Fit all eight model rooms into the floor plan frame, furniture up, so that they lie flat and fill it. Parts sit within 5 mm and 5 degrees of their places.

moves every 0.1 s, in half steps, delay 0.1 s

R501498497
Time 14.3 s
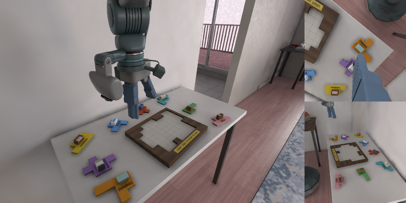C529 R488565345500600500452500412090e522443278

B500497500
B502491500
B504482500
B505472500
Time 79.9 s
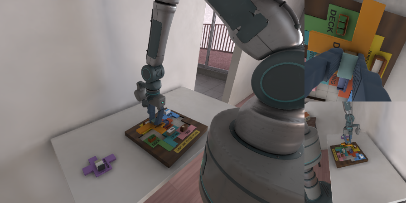C529 R503618411500600499428500569022e525464388

R503508506
hold
hold
hold
hold
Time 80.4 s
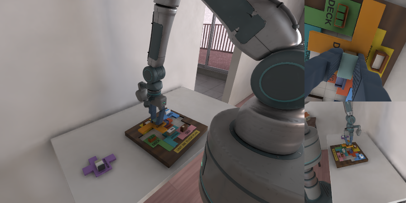C529 R503619412500600500428500569022e525465389

hold
R500498494
hold
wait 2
R500502500
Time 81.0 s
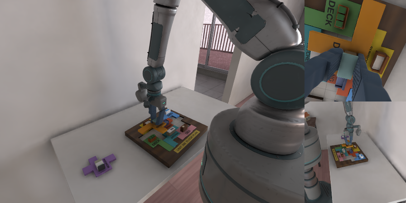C529 R503619412500600500428500569022e525465389

R500510500
R501524499
R500536497
R500536497
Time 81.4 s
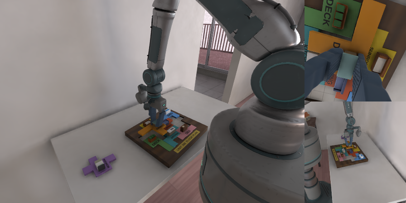C529 R503625412500600500428500569022e522470392

R501528499
R501518499
R501512499
R500508497
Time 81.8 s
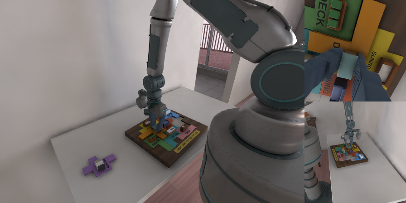C529 R503630412500600500428500569022e520473394

R500508497
R500504497
R501502499
hold
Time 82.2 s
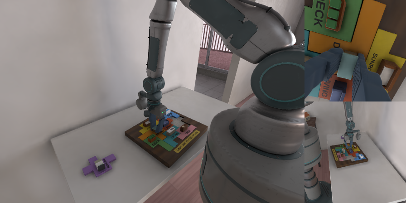C529 R503631412500600501428500569022e519475394

hold
R501500499499500501518
hold
hold
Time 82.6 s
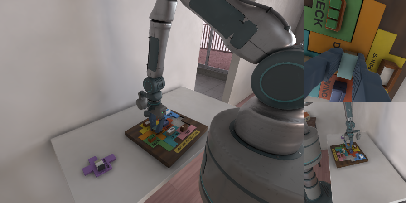C529 R503632412500600500428500569025e519475394

hold
hold
hold
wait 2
R499484499
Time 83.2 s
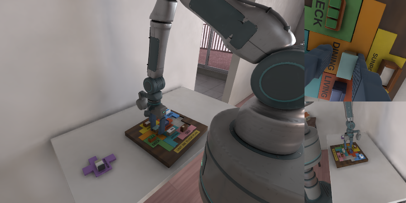C529 R503632412500600500428500569040e520475395

R497466500
R494450497500498500500
R489444488500492500500
R468460467500478500500
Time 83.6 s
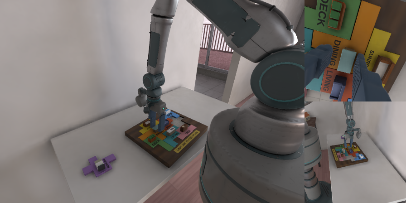C529 R502624412500600500427500568040e522468390

R443484444500460500500
R421498423500446500500
R409498412500438500500
R406498407500436500500
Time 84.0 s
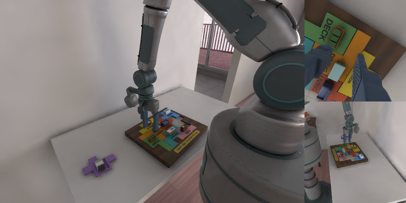C529 R488621399500600500409500541040e513467378

R406498405500434500500
R407498406499434502500
R407498408498434502500
R407498409498436502500
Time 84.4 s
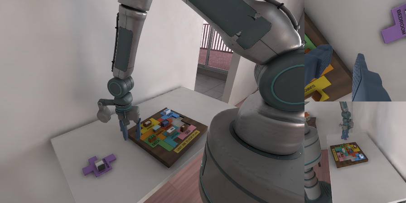C529 R467621379500600501400500493040e502470362

R407498409498436502500
R414498416498440501500
R427500428497450501500
R454504455497468501500
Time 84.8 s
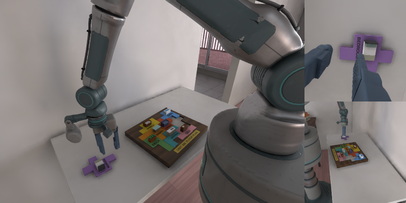C529 R448621360501600501414501449040e495475349

R480510480499484502500
R495506497
hold
hold
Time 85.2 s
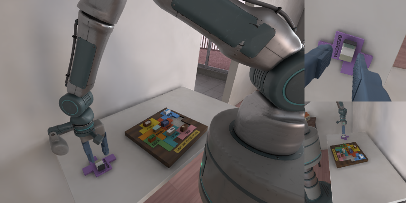C529 R443623355500600501420501440040e493478347

hold
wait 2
R503498502
R505498504
hold
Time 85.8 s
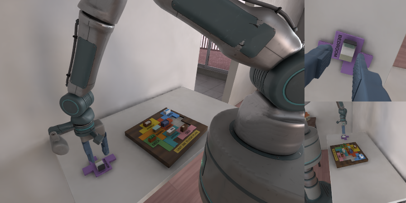C529 R443623356500600500420500440040e493478347

hold
hold
R500506500
R499520502
R499542502
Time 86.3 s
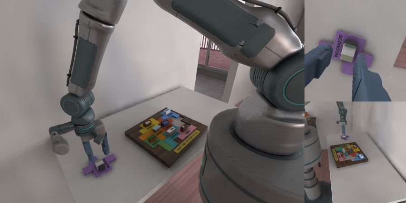C529 R443624356500600500420500440040e492479348

R499554502
R502546501
R503528500
R503510500
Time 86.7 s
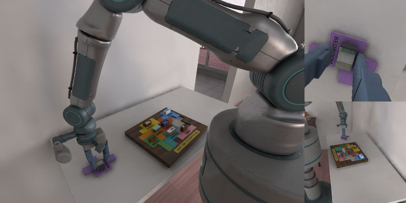C529 R442635356500600500420500440040e488487348

hold
hold
R502496501500502500460
hold
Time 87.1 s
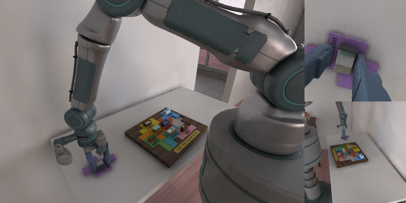C529 R443635356500600500420500440040e488488348

hold
hold
hold
hold
R503484500
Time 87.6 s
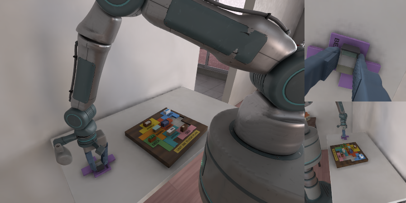C529 R442635356500600500420500441027e488487348

R503468500
R503438502
R508416506
R525422521500510500500
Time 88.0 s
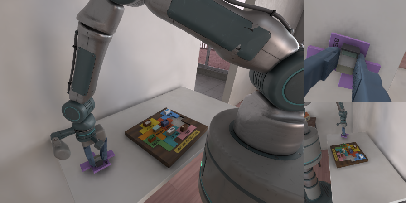C529 R443624356500600501420500441027e493478348

R549450538498520499500
R573476560498532499500
R590490575500540500500
R601496583500542500500
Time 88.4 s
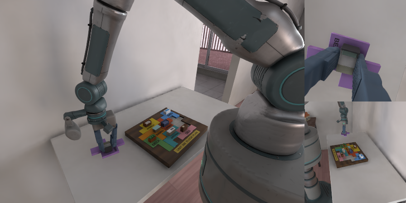C529 R457617368500600500408499460027e501469356

R603498584501544498500
R601498583503544499500
R601498583502544499500
R602498583502544498500
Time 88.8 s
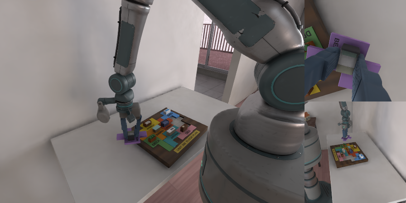C529 R479617386499600500400499492027e511464370

R602498584500544498500
R600498583500544498500
R602498583502544498500
R602498582502544500500
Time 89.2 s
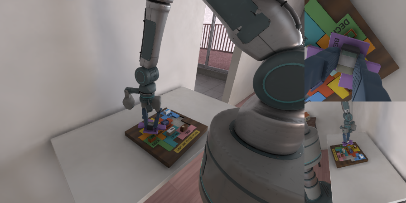C529 R500617405499600499403500525027e523463385

R600498581502544499500
R600498584501544497500
R598498581501542497500
R591500573501540497500
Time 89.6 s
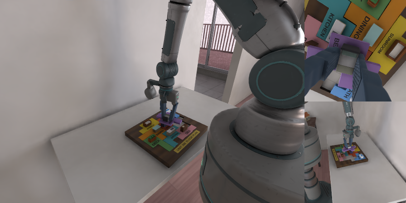C529 R522617423499600499416500555027e539462397

R577500562502534499500
R548506539502520499500
R521510518502510499500
R505508506
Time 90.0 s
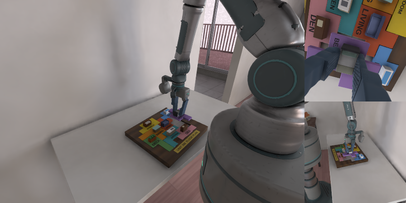C529 R533619432499600499427500569027e547464404

R500502500501500499500
hold
hold
hold
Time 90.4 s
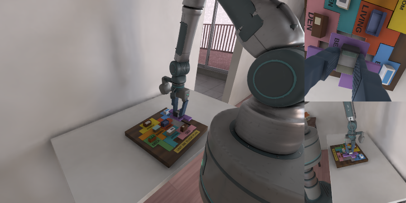C529 R533619432500600500427500569027e546465404

hold
hold
R500496494
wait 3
R501504499
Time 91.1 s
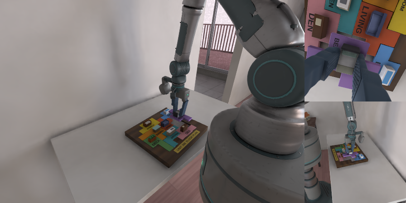C529 R533619432500600500427500569027e546465404

R501512499
R501524499
R500534497
R502534496
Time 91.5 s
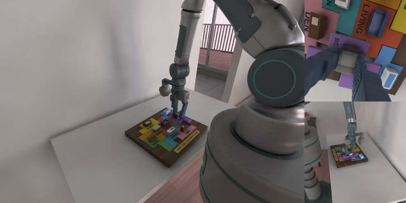C529 R533625432500600500427500569027e545469407

R502524496
R501516499
R501512499
R500510497
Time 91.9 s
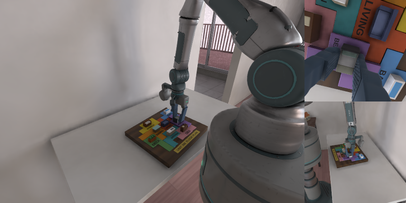C529 R533630432500600500427500569027e544473410

R500508497
R500504497
hold
hold
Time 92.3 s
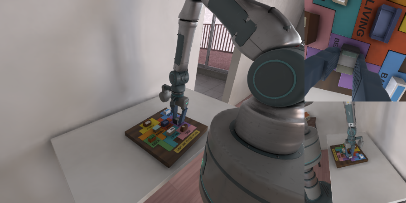C529 R533631432500600500427500569027e543474411

R501500499500500500513
hold
hold
hold
R500498497
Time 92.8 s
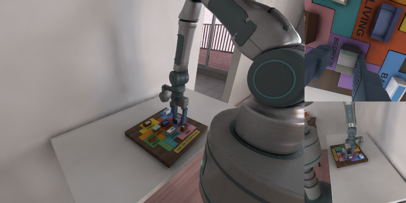C529 R533632432500600500427500569040e543475411

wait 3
R499486499
R497468500
R499434501
R500402500
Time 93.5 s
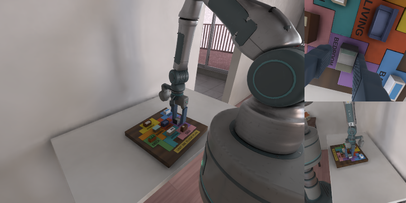C529 R533627432500600500427500569040e545469407

R500388497
R502392496
R500422497
R501458499
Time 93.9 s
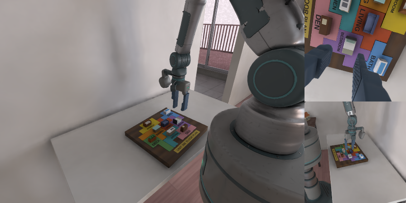C529 R533605432500600501427499569040e551453394

R501484499
hold
R500496497
hold
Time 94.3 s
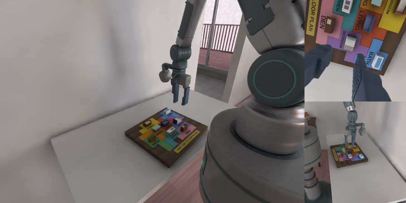C529 R533602432500600500427500569040e552452393

hold
hold
hold
hold
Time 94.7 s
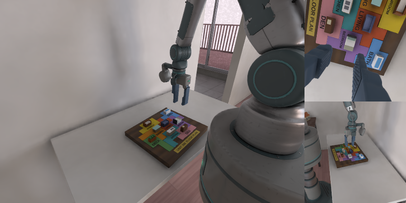C529 R533601432500600500427500569040e552452393

hold
hold
hold
hold
